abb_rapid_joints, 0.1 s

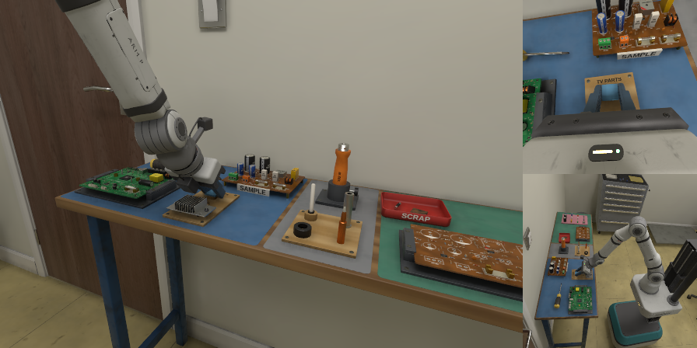R joints 21 29 126 -29 -18 -161, 598 -176 22, 66 -10 -74, -16 -99 -1, 29. Torso joints 402. Base. Camera 11 -457 294, 91 26 -33, 28 -96 2
MoveAbsJ [21.5,28.7,125.7,-29.1,-18.0,-161.2], vmax, fine, tool0;
g_MoveTo 29.5;
Set_torso [402.0];
Set_base [0.0,0.0,0.0];

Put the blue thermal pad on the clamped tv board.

MoveAbsJ [21.5,28.1,125.7,-29.8,-17.5,-160.4], vmax, fine, tool0;
g_MoveTo 26.9;
Set_base [0.2,0.0,0.0];
